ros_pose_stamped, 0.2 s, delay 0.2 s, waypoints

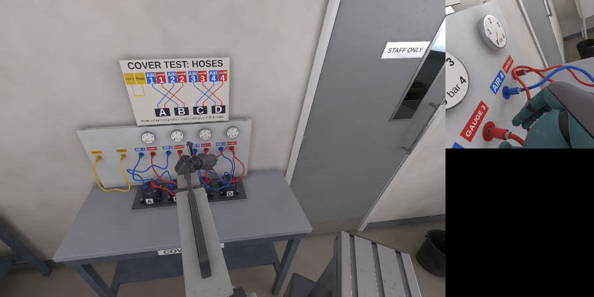R 426 -616 1066, 55 -69 -47, -82 -54 -17, 29, tips 22 26 122, 21 68 123, 4 74 123, -13 74 120, -28 76 107. Base. Head -64 35. Camera -9 90 1696, 35 -74 -58, -90 -43 0
pose: {position: {x: 0.4256, y: -0.6160, z: 1.0659}, orientation: {x: 0.731, y: -0.445, z: 0.485, w: 0.179}}
gripper: {position: 0.0294}
thumb: {thumb_x: 0.0217, thumb_y: 0.0264, thumb_z: 0.1223}
index: {index_x: 0.0208, index_y: 0.0676, index_z: 0.1231}
middle: {middle_x: 0.0040, middle_y: 0.0740, middle_z: 0.1231}
ring: {ring_x: -0.0126, ring_y: 0.0743, ring_z: 0.1195}
little: {little_x: -0.0277, little_y: 0.0760, little_z: 0.1075}
base: {forward: 0.0000, left: 0.0000, turn_left: 0.000}
head: {pan: -1.123, tilt: 0.615}

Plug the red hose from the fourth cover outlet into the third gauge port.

pose: {position: {x: 0.4283, y: -0.6115, z: 1.0669}, orientation: {x: 0.730, y: -0.446, z: 0.485, w: 0.182}}
gripper: {position: 0.0292}
thumb: {thumb_x: 0.0216, thumb_y: 0.0268, thumb_z: 0.1224}
index: {index_x: 0.0208, index_y: 0.0683, index_z: 0.1225}
middle: {middle_x: 0.0039, middle_y: 0.0735, middle_z: 0.1223}
ring: {ring_x: -0.0128, ring_y: 0.0742, ring_z: 0.1190}
little: {little_x: -0.0280, little_y: 0.0763, little_z: 0.1076}
base: {forward: -0.0001, left: 0.0001, turn_left: 0.000}
head: {pan: -1.119, tilt: 0.616}
